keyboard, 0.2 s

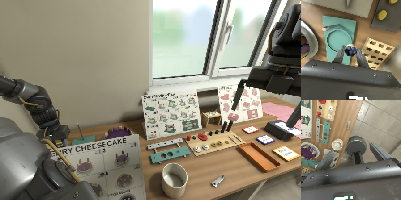R 306 190 275, 0 100 0, 77 0 -64, 110. L -442 491 409, 0 100 -1, -97 -1 -23, 35. Base. Camera 1357, 0 47 88, 100 0 0

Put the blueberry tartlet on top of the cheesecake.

L> d38 w25 q3 x2
